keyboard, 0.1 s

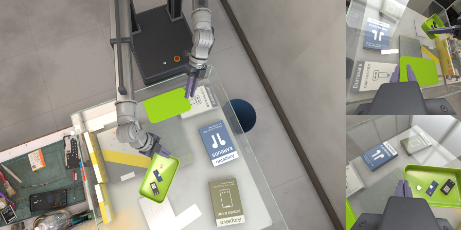R -27 984 84, 52 82 -22, -39 0 -92, 2. L 67 966 331, -17 75 -64, -80 -48 -35, 18. Camera 1013, 0 97 24, 100 0 0

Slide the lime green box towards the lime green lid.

R> d1 w3 e1
